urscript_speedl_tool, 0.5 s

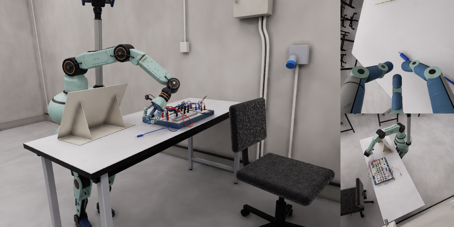R -138 340 1292, -59 68 -43, 53 73 42, 18, tips 0 -17 146, 15 8 146, -15 8 147. Base. Camera 1174, -1 23 97, 100 3 0

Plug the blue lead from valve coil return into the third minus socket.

speedl(in_tool([0.000, 0.016, 0.025, 0.01, -0.01, 0.01]), a=5)
rq_move(222)
set_thumb([0.000, 0.000, 0.000])
set_index([0.000, 0.000, 0.000])
set_middle([0.000, 0.000, 0.000])
set_base([0.000, 0.000, 0.000])
